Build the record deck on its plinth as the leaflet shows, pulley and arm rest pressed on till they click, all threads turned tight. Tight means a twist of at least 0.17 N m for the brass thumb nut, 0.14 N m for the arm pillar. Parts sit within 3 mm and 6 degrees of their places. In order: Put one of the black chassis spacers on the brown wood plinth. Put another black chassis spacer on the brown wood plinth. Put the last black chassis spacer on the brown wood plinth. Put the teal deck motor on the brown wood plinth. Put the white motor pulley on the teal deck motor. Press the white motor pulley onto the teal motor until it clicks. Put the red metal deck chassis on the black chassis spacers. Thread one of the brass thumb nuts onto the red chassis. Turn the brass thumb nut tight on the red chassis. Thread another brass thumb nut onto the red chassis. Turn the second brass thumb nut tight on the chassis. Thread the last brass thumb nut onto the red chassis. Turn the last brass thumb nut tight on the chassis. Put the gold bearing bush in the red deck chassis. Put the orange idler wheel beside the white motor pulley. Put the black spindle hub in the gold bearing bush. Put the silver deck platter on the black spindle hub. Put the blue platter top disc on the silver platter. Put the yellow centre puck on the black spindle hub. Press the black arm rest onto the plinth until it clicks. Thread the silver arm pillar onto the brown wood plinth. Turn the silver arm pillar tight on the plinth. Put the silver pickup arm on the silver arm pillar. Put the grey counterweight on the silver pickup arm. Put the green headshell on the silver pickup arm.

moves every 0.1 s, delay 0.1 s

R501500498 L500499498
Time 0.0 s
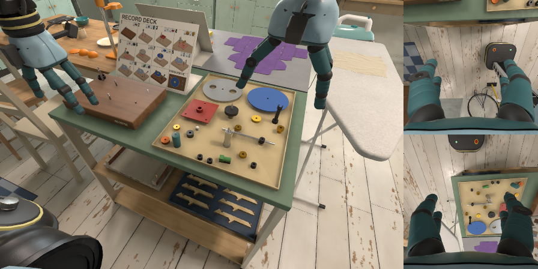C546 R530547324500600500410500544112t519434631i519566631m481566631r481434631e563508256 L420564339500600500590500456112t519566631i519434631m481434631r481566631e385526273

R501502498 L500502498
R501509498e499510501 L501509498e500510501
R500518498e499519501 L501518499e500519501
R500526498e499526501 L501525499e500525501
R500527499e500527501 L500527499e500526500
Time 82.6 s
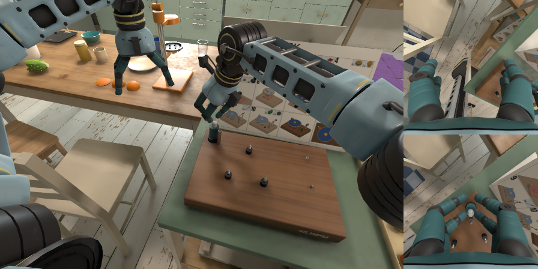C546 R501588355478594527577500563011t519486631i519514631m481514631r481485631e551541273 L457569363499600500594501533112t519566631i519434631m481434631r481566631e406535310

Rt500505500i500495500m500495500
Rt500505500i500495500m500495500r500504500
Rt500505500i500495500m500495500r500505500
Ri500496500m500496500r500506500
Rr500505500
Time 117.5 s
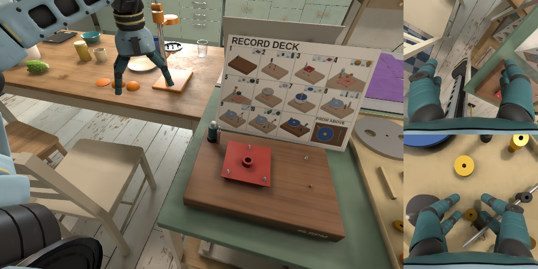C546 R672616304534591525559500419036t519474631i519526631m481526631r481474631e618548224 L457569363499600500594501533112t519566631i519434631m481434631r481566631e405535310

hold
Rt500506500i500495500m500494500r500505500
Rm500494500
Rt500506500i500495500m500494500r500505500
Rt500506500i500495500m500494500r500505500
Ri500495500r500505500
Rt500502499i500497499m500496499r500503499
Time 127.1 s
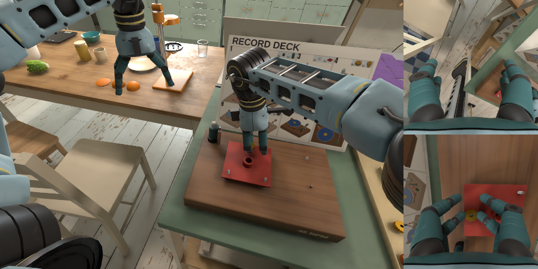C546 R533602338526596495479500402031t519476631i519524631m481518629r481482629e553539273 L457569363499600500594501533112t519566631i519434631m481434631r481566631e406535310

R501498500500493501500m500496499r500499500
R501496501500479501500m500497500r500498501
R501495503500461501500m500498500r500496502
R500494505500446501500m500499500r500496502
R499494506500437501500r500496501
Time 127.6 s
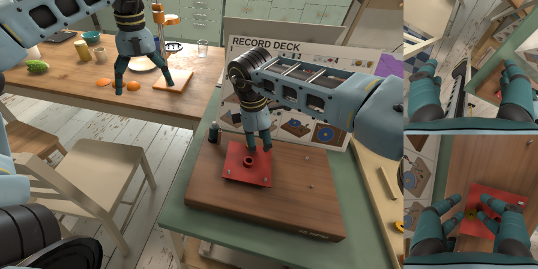C546 R533601339525597501503500400032t519476631i519524631m481519629r481480630e556537272 L457569363500600500594501533112t519566631i519434631m481434631r481566631e406535310

R497496506500433501500m500500501
R495498505499431501500m500503501
R494499504499431501500m500505501
R493499502499431501500m500504501
R493500500499431501500
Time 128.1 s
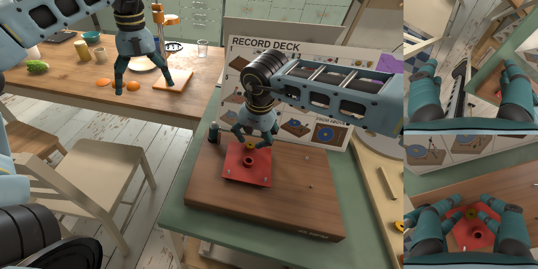C546 R530600343510597521592499462032t519476631i519524631m481522630r481476631e568534270 L457569363499600500594501533112t519566631i519434631m481434631r481566631e406535310

R492500498499431501500
R492500497499432500500
R493501495499432500500
R494503494499431500500
R495505493499436500500
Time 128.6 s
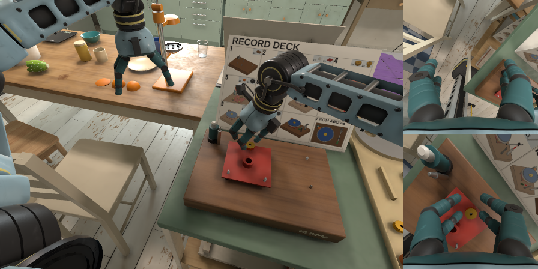C546 R526600342487598516577500564032t519476631i519524631m481523631r481476631e576541269 L457569363499600500594501533112t519566631i519434631m481434631r481566631e406535310

R497506493500445500500
R498505493500461500500
R499503495500479500500
R500501497
hold
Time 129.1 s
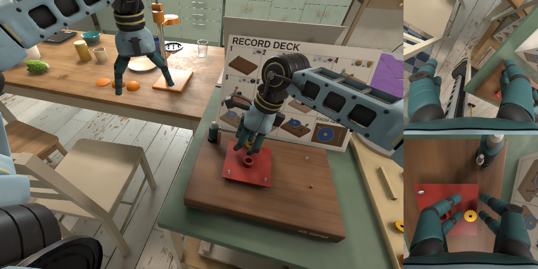C546 R524602340480598504521500598032t519476631i519524631m481523631r481476631e574547271 L457569363499600500594501533112t519566631i519434631m481434631r481566631e406535310

hold
Rt500505500i500495500m500495500r500505500
Rr500509500
Rt500505500i500495500m500495500r500504500
Rt500505500i500495500m500495500r500504500
Rt500504500i500495500m500496500r500499500
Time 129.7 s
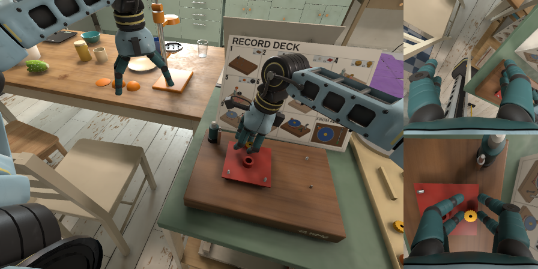C546 R524602340480598504521500598021t519482631i519519631m481519631r481481631e574547271 L457569363499600500594501533112t519566631i519434631m481434631r481566631e406535310

Rt500502499i500497499m500497499r500504499
Rt500504498i500493497m500491497r500510497
Rt500508496i500487494m500485493r500517494
Rt500509496i500485493m500482492r500520492
Rt500507497i500489495m500482492
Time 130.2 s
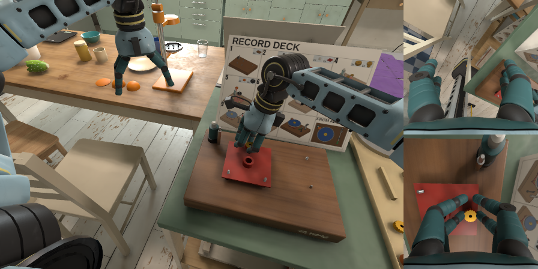C546 R524602340480598504521500598002t519490628i519508627m481516631r481482631e574547271 L457569363499600500594501533112t519566631i519434631m481434631r481566631e406535310

Rt500503499i500495498
Rt500497502i500505503m500491497r500510497
R501499499500503500500t500493503i500510504m500497499r500504499
R501499500500515500500
R502499502501530500500t500500499i500501500m500491497r500510497e503492499
R503498504501547500500t500507497i500491496m500484494r500517493
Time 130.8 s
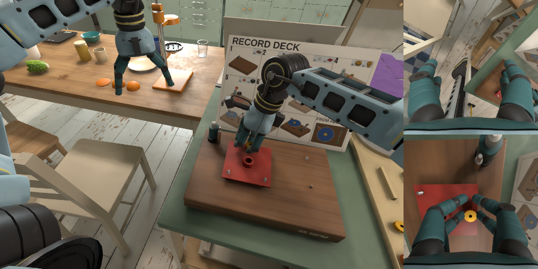C546 R525602340480598505524500597006t519488630i519510628m481517631r481482631e574547271 L457569363499600500594501533112t519566631i519434631m481434631r481566631e406535310

R505498504501559500500t500508496i500488494m500481492r500519492
R507498504500566500500t500506498i500490496r500519492
R508498503500568500500t500503499i500495498
R509498501500569500500t500497502i500504502m500491497r500509497
R509498499501569500500t500493503i500510504m500497499r500503499
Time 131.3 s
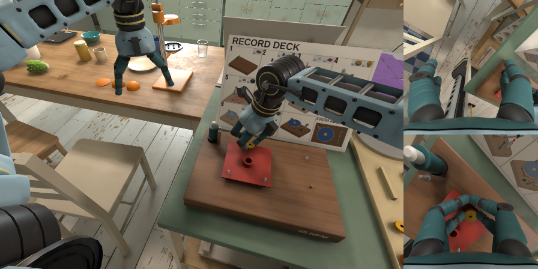C546 R527602343490598518587500549000t519492627i519505626m481517631r481483631e575540269 L457569363499600500594501533112t519566631i519434631m481434631r481566631e406535310

R509498497501569500500e480488504
R508499495500569500500t500499500i500501501m500490497r500510497e476491505
R507499494500569500500t500506497i500491496m500483493r500516494
R506499492500570500500t500509496i500487494m500481492r500518492
R505499491500570499500t500506497i500490495m500481492r500518492
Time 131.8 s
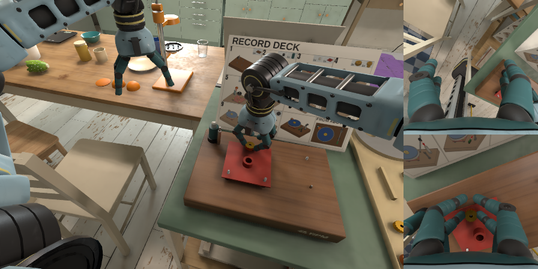C546 R531602343513598516578500437005t519488629i519510628m481518631r481483631e567536271 L457569363499600500594501533112t519566631i519434631m481434631r481566631e406535310

R503499490500569499500t500503499i500496498r500517493
R500499489500569500500t500496501i500505502m500490496r500508497
R499499489500567500500t500493503i500510504m500496499r500502500
R498499491500560500500r500502499
R497499492500548500500t500501500i500501500m500488496r500509497
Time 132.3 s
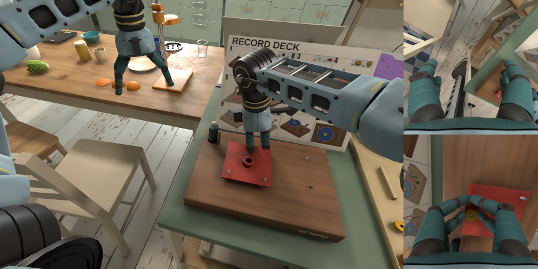C546 R533602338520598496480500402003t519489628i519508628m481519631r481483631e557538273 L457569363499600500594501533112t519566631i519434631m481434631r481566631e406535310

R497499494500530500500t500507497i500490495m500481492r500516493
Rt500509496i500487494m500479491r500518492
Rt500505498
Ri500495498m500481492
Rt500497501i500504502m500490496r500509497
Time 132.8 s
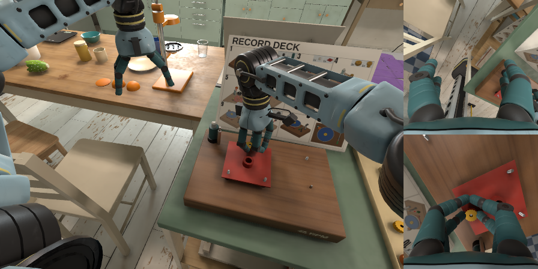C546 R532602337517598488439501420000t519492627i519505626m481518631r481484630e554541273 L457569363499600500594501533112t519566631i519434631m481434631r481566631e406535310

Rt500494503i500509504m500495499r500503499
Rt500492503i500511504m500498499r500501499
Rt500490502i500513503m500502500r500497500
Rt500490501i500512502m500505500r500494500
Ri500509501m500506500
R501500498m500504500
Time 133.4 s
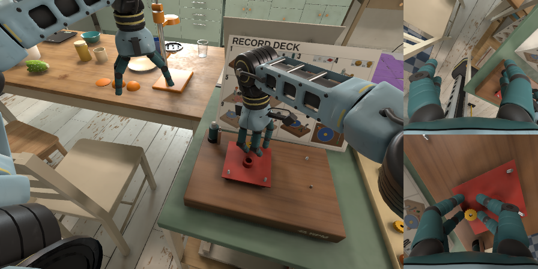C546 R532602337517598488440500420022t519480631i519518630m481520631r481480631e554541273 L457569363499600500594501533112t519566631i519434631m481434631r481566631e406535310

R501500498500498500500
R502499500500486500500t500499500
R503498502500470500500
R503497504500453500500
R502497505500440500500
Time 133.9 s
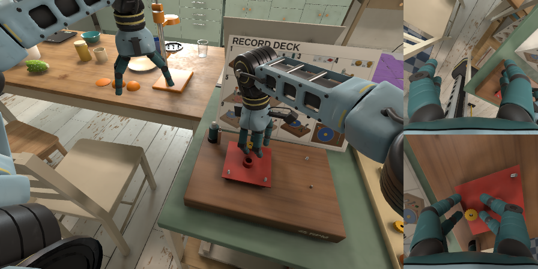C546 R532602337519598490453500412031t519476631i519523631m481524631r481476631e555540273 L457569363499600500594501533112t519566631i519434631m481434631r481566631e406535310

R501497506500434500500
R500498507500432500500
R497499507500431501500e520493495
R496499506500431501500
R494499504500431500500
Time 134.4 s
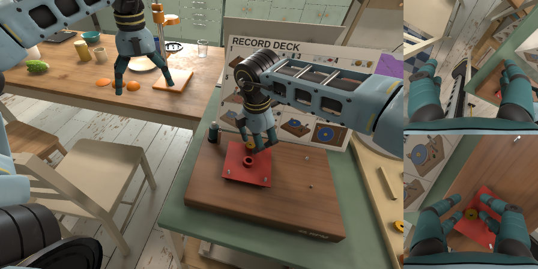C546 R533601341520598508540500409031t519476631i519524631m481524631r481476631e563536271 L457569363499600500594501533112t519566631i519434631m481434631r481566631e406535310

R493499503500432500500
R492500501500432500500
R492500500500431501500
R492500497500431501500
R493501496500433501500
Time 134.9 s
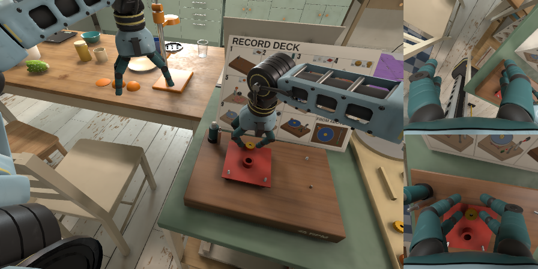C546 R528602343500598520600499504031t519476631i519524631m481524631r481476631e572538270 L457570363499600500594501533112t519566631i519434631m481434631r481566631e406535310

R494502495500441501500
R496502495500452501500
R497501496501470500500
hold
hold
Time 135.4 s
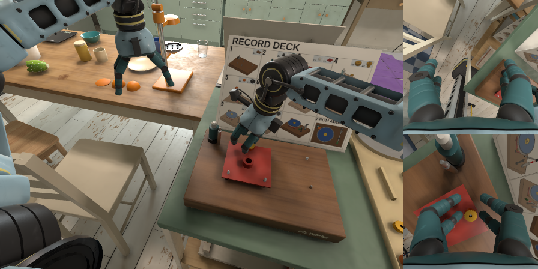C546 R525602342484598513563500578031t519476631i519524631m481524631r481476631e575544270 L457570363499600500594501533112t519566631i519434631m481434631r481566631e406535310

hold
hold
Rt500504500i500496500m500495500r500504500
hold
Rt500504500i500496500m500495500r500504500
Rt500504500i500496500m500495500r500504500
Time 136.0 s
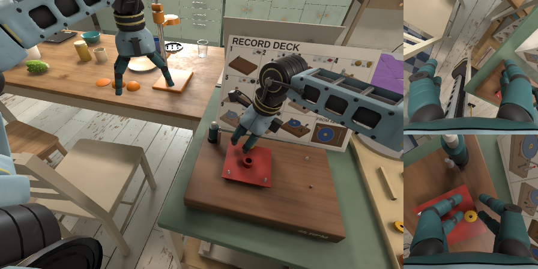C546 R525602342484598513560499580026t519479631i519521631m481521631r481479631e575544270 L457570363499600500594501533112t519566631i519434631m481434631r481566631e406535310

Rt500504500i500496500m500495500r500504500
Rt500504500i500496500m500499500r500504500
Rt500501500i500499500m500497499r500502500
Rt500503499i500494498m500491497r500508498
Rt500507497i500488495m500484494r500515494
